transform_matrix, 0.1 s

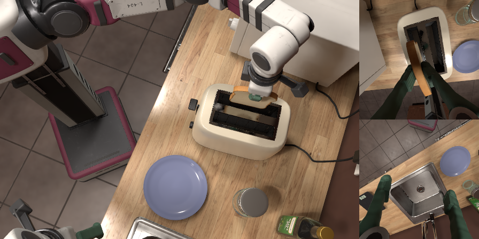R 526 56 1300, 0 0 -100, 0 100 0, 100. L 369 556 1218, 5 7 -100, 79 -62 0, 9. Camera 545 277 1982, -23 10 -97, 39 92 0
right matrix: -1.000 0.000 -0.003 0.526 0.000 1.000 0.001 0.056 0.003 0.001 -1.000 1.300; gripper: 0.100
left matrix: 0.617 0.785 0.053 0.369 0.782 -0.619 0.071 0.556 0.089 -0.002 -0.996 1.218; gripper: 0.009

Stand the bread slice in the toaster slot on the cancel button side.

right matrix: -1.000 0.000 -0.003 0.525 0.000 1.000 0.001 0.056 0.003 0.001 -1.000 1.300
left matrix: 0.622 0.781 0.059 0.369 0.778 -0.625 0.068 0.557 0.090 0.004 -0.996 1.201
